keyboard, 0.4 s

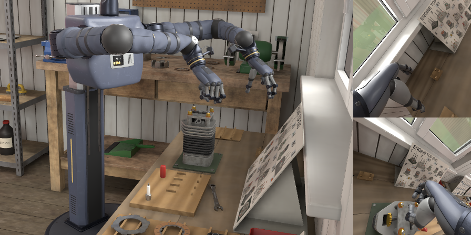R 136 400 1496, 0 100 -1, 72 -1 -69, 9, tips 17 30 106, 18 64 108, 7 44 74, -10 40 66, -22 39 60. L 341 401 1697, -1 100 0, -73 -1 68, 94, tips 15 8 124, 24 -101 125, 6 -101 125, -10 -41 66, -21 -39 60. Base. Camera 608, 1 29 96, 100 -4 0

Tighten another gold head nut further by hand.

R> a1 r1 s8 q16
